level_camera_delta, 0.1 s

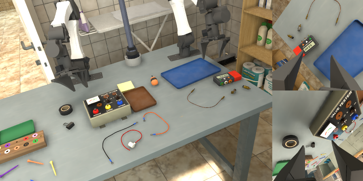R -339 579 917, 18 86 -48, 90 -34 -27, 75. L 276 571 1038, 4 93 -38, -81 25 53, 75. Camera 1515, -8 57 82, 99 14 0

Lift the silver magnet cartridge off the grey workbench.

hold
